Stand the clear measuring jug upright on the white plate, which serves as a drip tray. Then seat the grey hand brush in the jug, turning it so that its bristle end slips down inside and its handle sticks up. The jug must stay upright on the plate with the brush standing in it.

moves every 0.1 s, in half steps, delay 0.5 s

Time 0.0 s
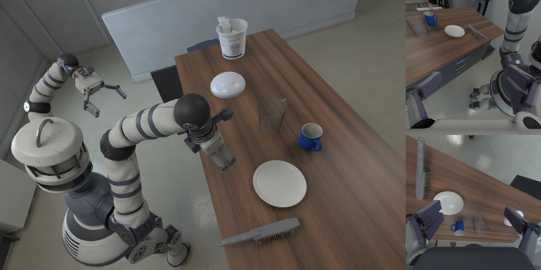C551 R483625334504597525441482579120e423602331 L389624396561558446449477417120e297625412

hold
R500500502
R502504510504496500500
R506510524508488502500
R507518542514480504500
R509522562520472506500
R506528580528466507500
R502528596536460509500
R496528612544456511500
R488524626554452513500
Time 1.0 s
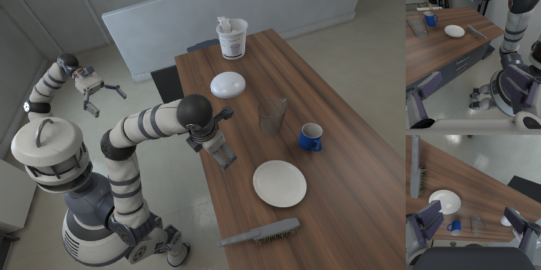C551 R483626337502596528437479575120e423602332 L389624396561558446449477417120e297625412

R475516636562452515500
R463502639572454517500
R455484639582456520500
R449462635594462526500
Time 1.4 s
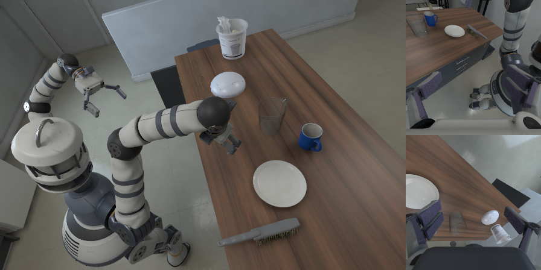C551 R484632356485587548422460548120e429603332 L389624396561558446449477417120e297625412

R450438623599470532500
R458416603603480538500
R470394581607492544500e540516493
R495382554607504554500e540518493
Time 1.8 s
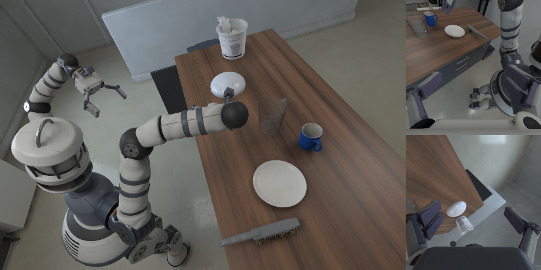C551 R478633383457556571420441498120e436606333 L389624396561558446449477417120e297625412

R521374528605514564500e538518489
R552382505599524574500e540522493
R582396484590534584500e536520491
R609424466578538594500e534520491
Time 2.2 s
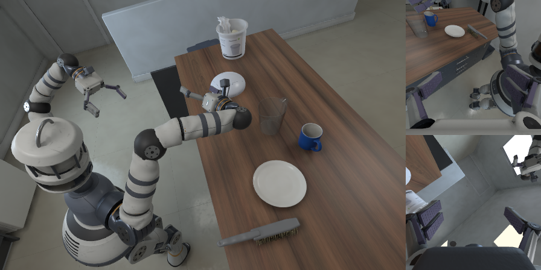C551 R470621403438499579436442449120e442609333 L389624396561558446449477417120e297625412

R629456455568540605500e534520489
R639496449556536613500e534520487
R639540453544530619500e534522485
R627578460536520623500e532522485
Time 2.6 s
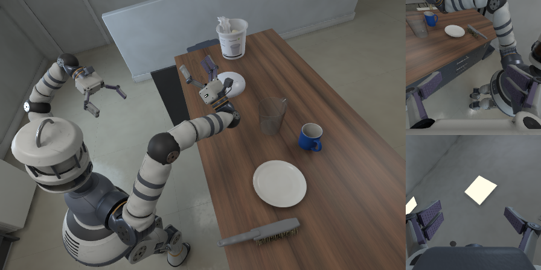C551 R477595407469421553450466420120e452615332 L389624396561558446449477417120e297625412

R601608472528512623500e528520485
R572630483520504624500e530520483
R540636499514496618500e528520483
R510630508510488610500e526518481
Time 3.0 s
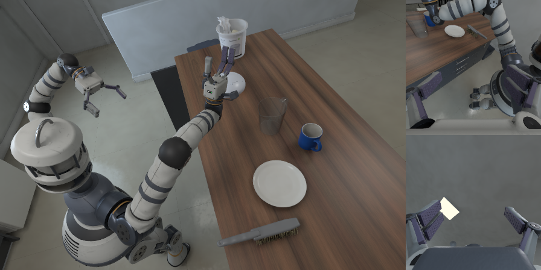C551 R500590399534408519453466418120e457618330 L389624396561558446449477417120e297625412

R486618514506482602500e526520479
R468592515506476592500e527520475
R462562513506472578500e527520475
R462540511507470568500e525518470
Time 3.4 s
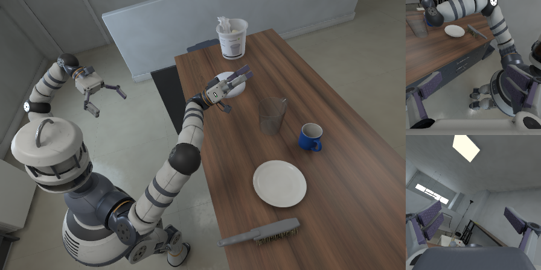C551 R518611394592461502482452414120e463622327 L389624396561558446449477417120e297625412

R466524507507470556500e523518472
R472506503509472546500e520518476
R476492500511474538500e519516474
R482490496511478532500e517516474
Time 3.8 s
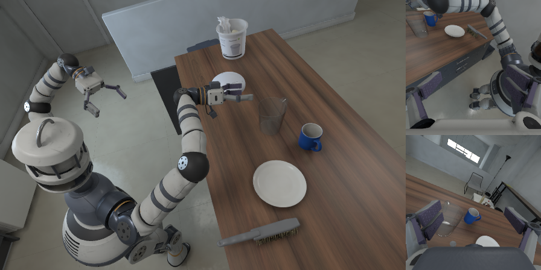C551 R514633397596525515524458412120e469626323 L389624396561558446449477417120e297625412

R486488496512480524500e514514478
R490482496510484516500e510512482
R494486496508488512500
R496492498504494508500
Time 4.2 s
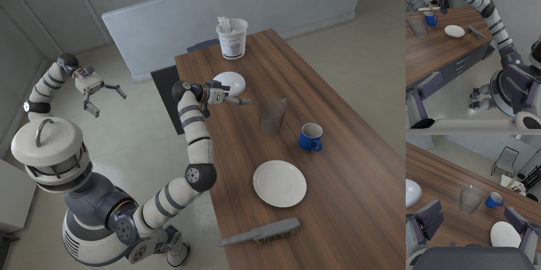C551 R507636398575556535554478419120e473630317 L389623396561558446449477417120e297625412

hold
hold
hold
hold
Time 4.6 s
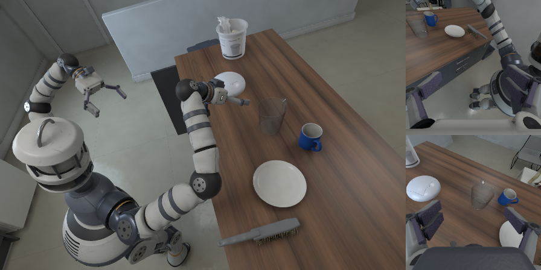C551 R505633397561563548567492426120e476632313 L389623396561558446449477417120e297625412

hold
R506510504
R510518508
R522536516
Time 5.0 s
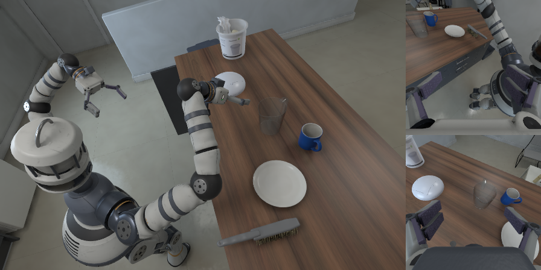C551 R504633397558564550568495427120e476633312 L389624396561558446449477417120e297625412

R530550525
R537566533
R539572535
R539570533
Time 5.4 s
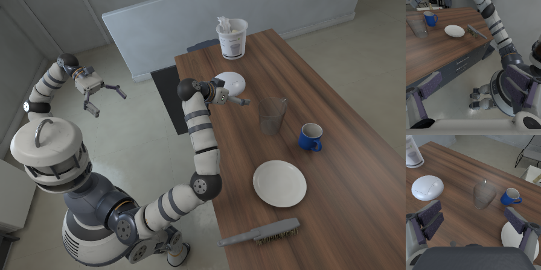C551 R505634398558564550568495427120e476633312 L389624396561558446449477417120e297625412

R535562529
R526546523
R516530514
R508514508
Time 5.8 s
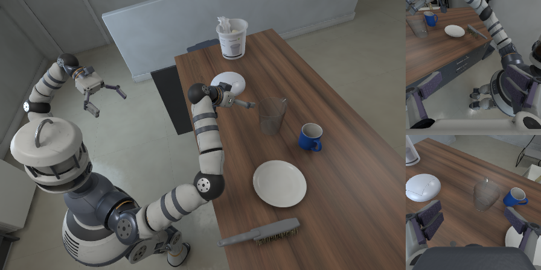C551 R511644403558565549568495427120e478637314 L389624396561558446449477417120e297625412

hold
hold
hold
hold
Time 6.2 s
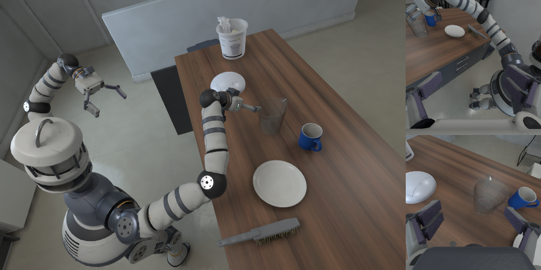C551 R517655408558565549568495427120e479642316 L389624396561558446449477417120e297625412

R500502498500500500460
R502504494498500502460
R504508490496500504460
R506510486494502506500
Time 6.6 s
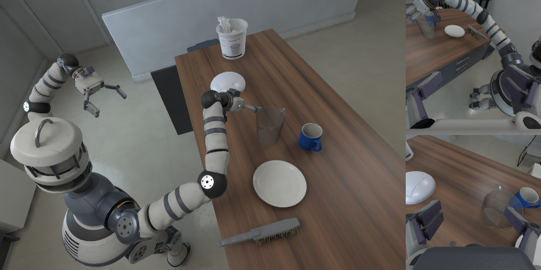C551 R518656409558564550568495427120e479643317 L389624396561558446449477417120e297625412

R506512484494502508460
R506514482494502508460
R506514482494504508469
R508516484492504508500
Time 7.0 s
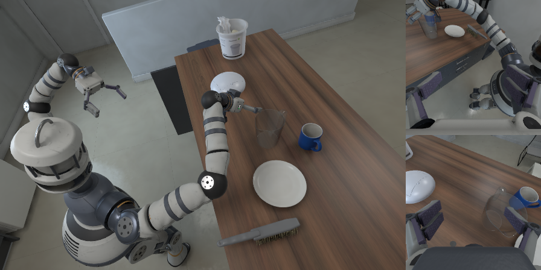C551 R518657408557566549568495427118e480643316 L389624396561558446449477417120e297625412

R510520490494502508500
R514524496494502506500
R522530506
R526534517
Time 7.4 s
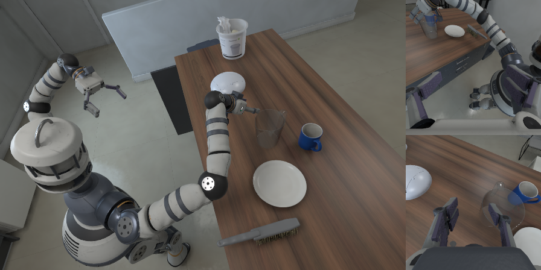C551 R519659405555570546567495426054e480643316 L389624396561558446449477417120e297625412

R528540521e502524520
R528540523
R526538523
R524530518
